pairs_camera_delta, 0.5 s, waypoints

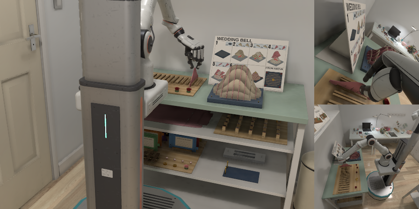R 219 -226 2039, 6 94 33, 90 10 -43, 2, tips 21 49 177, 23 83 178, 9 63 105, -14 57 94, -30 56 84. Base. Camera 1372, 2 -94 -35

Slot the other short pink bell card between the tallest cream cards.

position x=-1 y=+11 z=+4 rotation rx=+0.0 ry=+0.0 rz=+0.0 grip=-1 thumb thumb_x=+0 thumb_y=+2 thumb_z=+0 index index_x=+0 index_y=-1 index_z=+0 middle middle_x=+0 middle_y=+0 middle_z=-1 ring ring_x=+0 ring_y=+0 ring_z=+0 little little_x=+0 little_y=+0 little_z=+0 | base forward=+0 left=+0 turn_left=+0.0
